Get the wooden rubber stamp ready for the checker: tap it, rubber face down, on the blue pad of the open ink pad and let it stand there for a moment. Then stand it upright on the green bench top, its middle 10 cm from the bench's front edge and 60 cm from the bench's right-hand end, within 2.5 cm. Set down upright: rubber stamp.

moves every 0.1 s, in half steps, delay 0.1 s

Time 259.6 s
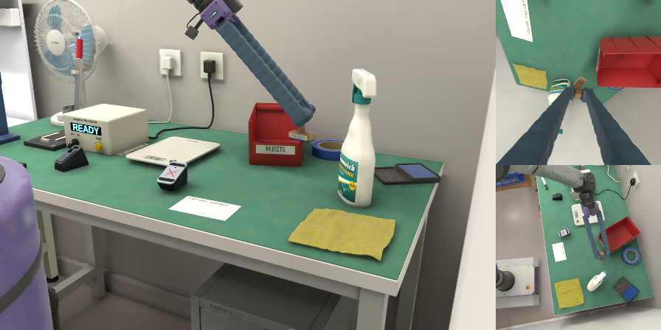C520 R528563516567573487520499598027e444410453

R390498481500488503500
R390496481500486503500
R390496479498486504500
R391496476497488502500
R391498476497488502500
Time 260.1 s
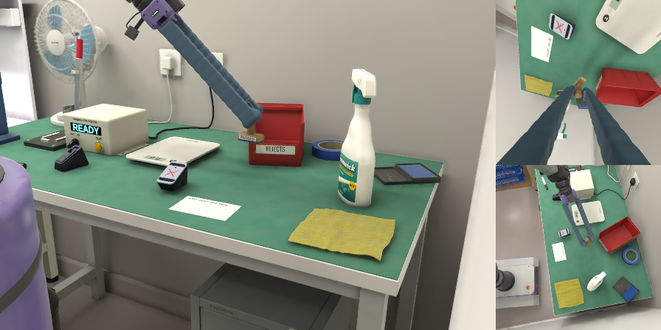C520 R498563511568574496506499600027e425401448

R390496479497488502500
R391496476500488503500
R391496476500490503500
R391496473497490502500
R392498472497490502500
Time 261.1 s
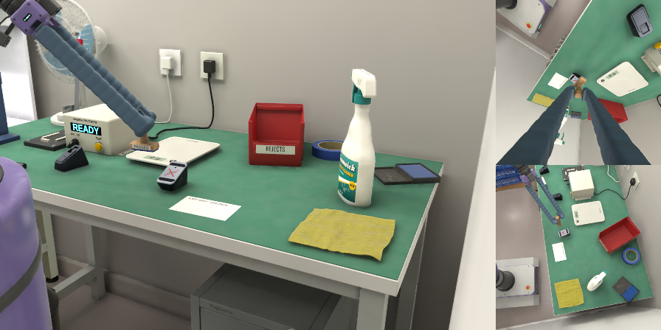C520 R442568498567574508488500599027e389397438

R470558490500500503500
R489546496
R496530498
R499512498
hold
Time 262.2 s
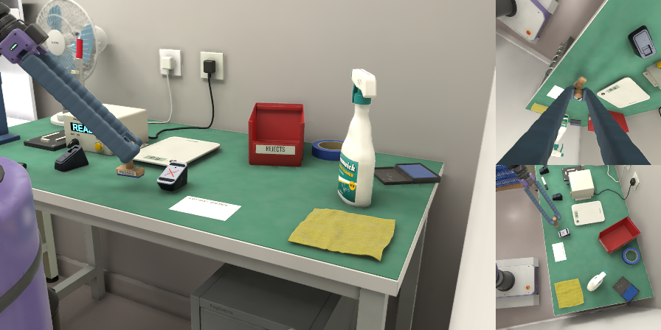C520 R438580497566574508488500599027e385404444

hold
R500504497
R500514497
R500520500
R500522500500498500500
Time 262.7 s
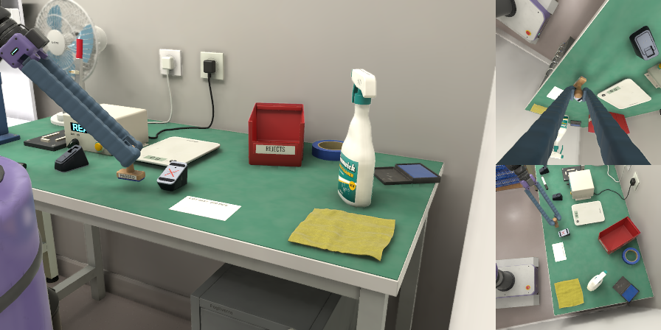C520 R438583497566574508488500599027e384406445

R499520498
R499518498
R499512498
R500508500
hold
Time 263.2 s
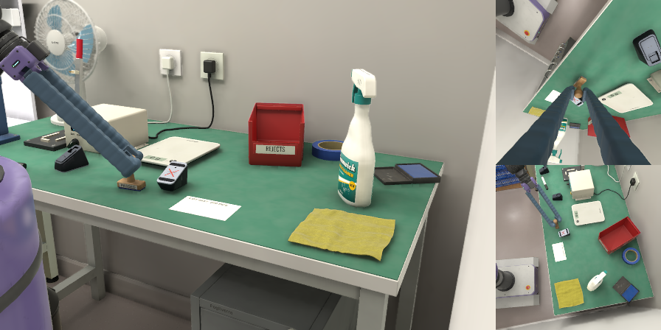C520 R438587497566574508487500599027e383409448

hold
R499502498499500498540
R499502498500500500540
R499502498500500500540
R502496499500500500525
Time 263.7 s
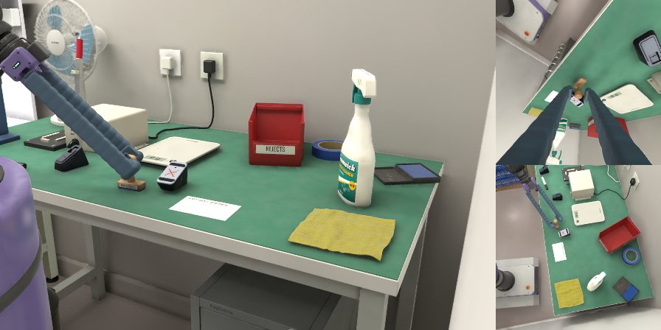C520 R438588497566575508487500599059e383409448

hold
hold
R499494498
R494486499
R489472499
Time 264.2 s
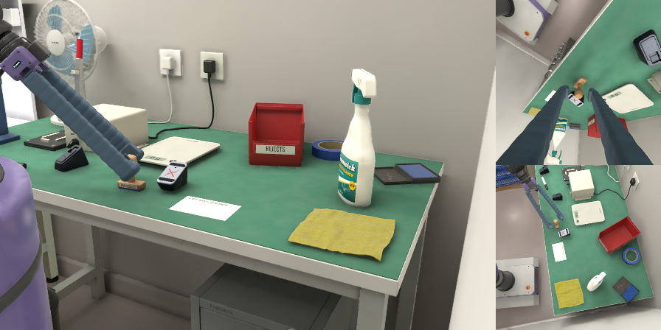C520 R438587497566575508487500599070e383409448

R482448496
R478430494
R476418495
R479416496
R483428498
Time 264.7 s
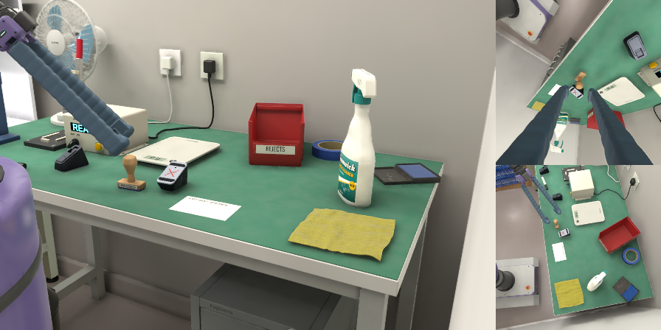C520 R433571496566575509487500599070e383399439

R489440499
R492458499
R496472498
R497486500
hold
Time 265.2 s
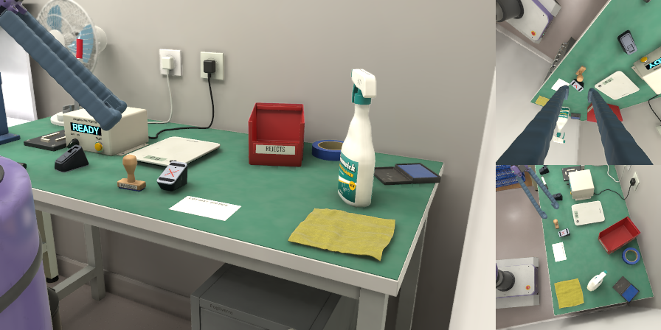C520 R430559496566575509487500599070e385391431

hold
hold
hold
hold
hold
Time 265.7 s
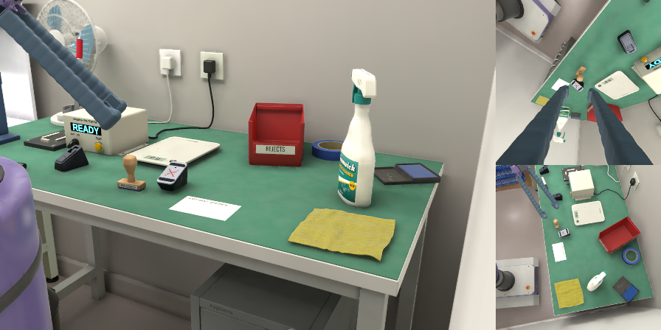C520 R430560496566575508487500599070e384391431

hold
hold
hold
hold
hold
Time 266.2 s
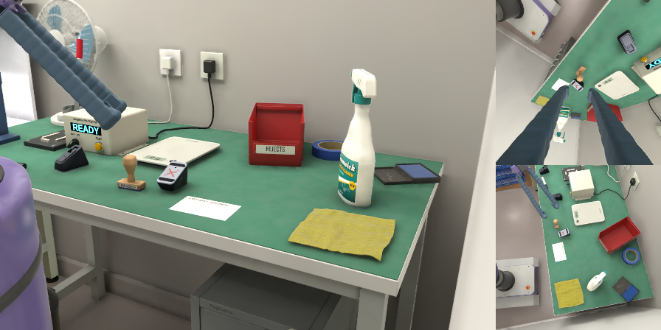C520 R430560496566575508487500599070e384391431

done
